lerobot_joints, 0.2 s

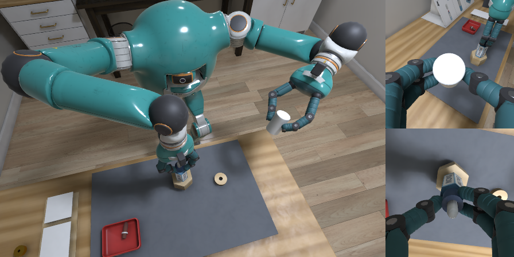R joints 149 65 -103 96 -61 85 140, 523 -154 971, 1 0 -100, -10 99 0, 17, tips 0 -16 145, 12 18 146, -12 18 146. L joints 91 69 -18 106 -76 70 -97, 551 102 1096, 35 -79 -51, -92 -40 0, 25, tips 0 22 145, 12 -20 146, -12 -21 146. Torso joints 347. Base. Camera 744 -187 1496, -52 18 -84, 35 94 -1
{"right_j1.pos": 148.6, "right_j2.pos": 65.3, "right_j3.pos": -103.1, "right_j4.pos": 95.9, "right_j5.pos": -61.3, "right_j6.pos": 84.9, "right_j7.pos": 139.7, "right_grip.pos": 14, "right_thumb_x.pos": 0.0, "right_thumb_y.pos": -16.2, "right_thumb_z.pos": 145.3, "right_index_x.pos": 11.5, "right_index_y.pos": 17.9, "right_index_z.pos": 146.4, "right_middle_x.pos": -11.5, "right_middle_y.pos": 18.1, "right_middle_z.pos": 146.0, "left_j1.pos": 90.7, "left_j2.pos": 69.0, "left_j3.pos": -18.0, "left_j4.pos": 106.3, "left_j5.pos": -76.1, "left_j6.pos": 70.2, "left_j7.pos": -97.3, "left_grip.pos": 20, "left_thumb_x.pos": 0.0, "left_thumb_y.pos": 21.6, "left_thumb_z.pos": 144.8, "left_index_x.pos": 11.5, "left_index_y.pos": -20.4, "left_index_z.pos": 146.3, "left_middle_x.pos": -11.5, "left_middle_y.pos": -20.6, "left_middle_z.pos": 146.4, "t1.pos": 347.4, "forward.pos": 0.0, "left.pos": 0.0, "turn_left.pos": 0.0}

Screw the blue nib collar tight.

{"right_j1.pos": 150.8, "right_j2.pos": 64.9, "right_j3.pos": -106.5, "right_j4.pos": 95.8, "right_j5.pos": -59.5, "right_j6.pos": 83.4, "right_j7.pos": 159.0, "right_grip.pos": 1, "right_thumb_x.pos": 0.0, "right_thumb_y.pos": -8.2, "right_thumb_z.pos": 142.0, "right_index_x.pos": 11.5, "right_index_y.pos": 10.6, "right_index_z.pos": 144.3, "right_middle_x.pos": -11.5, "right_middle_y.pos": 11.8, "right_middle_z.pos": 144.1, "left_j1.pos": 90.6, "left_j2.pos": 68.9, "left_j3.pos": -18.1, "left_j4.pos": 106.4, "left_j5.pos": -76.2, "left_j6.pos": 70.1, "left_j7.pos": -97.3, "left_grip.pos": 8, "left_thumb_x.pos": 0.0, "left_thumb_y.pos": -2.3, "left_thumb_z.pos": 134.8, "left_index_x.pos": 11.5, "left_index_y.pos": 1.1, "left_index_z.pos": 137.6, "left_middle_x.pos": -11.5, "left_middle_y.pos": -1.9, "left_middle_z.pos": 139.7, "t1.pos": 348.1, "forward.pos": -0.1, "left.pos": 0.0, "turn_left.pos": 0.0}
